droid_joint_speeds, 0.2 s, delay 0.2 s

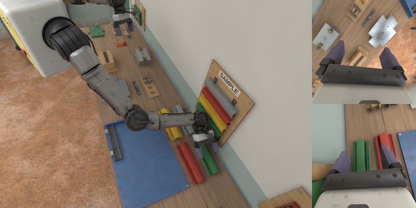R joints 11 39 12 56 -22 -79 -86, 337 -777 91, -31 -76 -57, -93 38 0, 81. L joints 73 32 -76 112 -94 78 -3, 455 31 341, -5 -39 -92, -98 -15 11, 94. Torso joints 545. Base. Camera -141 -842 920, 46 43 -77, 73 -68 5

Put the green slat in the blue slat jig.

[0.29, -0.05, -0.17, -0.71, -0.15, 0.41, 0.26, 0.14, 0.00, 0.00, 0.00, 0.00, 0.00, 0.00, 0.00, 0.00, 0.000, 0.000, 0.000, 0.00]
